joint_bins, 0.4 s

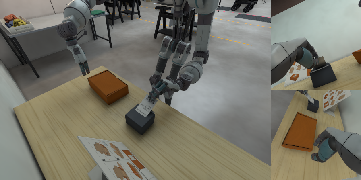R joints 96 30 -104 69 109 -57 -41, 785 -123 153, -12 -23 -97, 27 93 -26, 37, tips 22 29 154, 30 87 155, 6 87 155. L joints -1 7 17 107 110 -17 -91, 627 351 124, 89 -12 -45, -46 -7 -89, 0, tips 22 -50 151, 29 -66 154, 6 -67 154. Torso joints 552. Base. Camera 1031 681 643, -48 -56 -67, -75 66 -2

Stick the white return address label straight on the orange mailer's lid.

128 129 128 128 128 128 128 81 128 128 128 128 128 128 128 128 128 124 173 86 149 108 162 180 0 128 128 128 128 128 128 128 128 128 128 128 128 128
